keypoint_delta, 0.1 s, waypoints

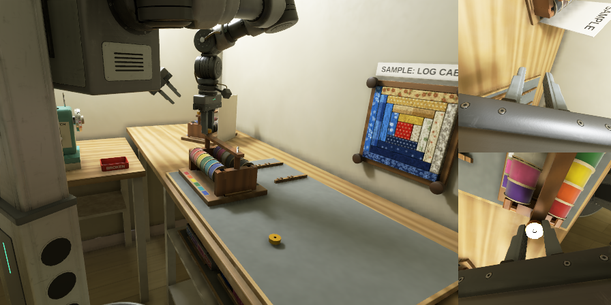R -66 231 968, 0 100 0, -47 0 -88, 25. L -222 158 1205, 64 71 30, 63 -71 32, 30. Base. Camera 1206, 1 31 95, 100 -4 0

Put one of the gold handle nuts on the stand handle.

R501500499497500467502500532 L499501500502497499503498500 B500500500
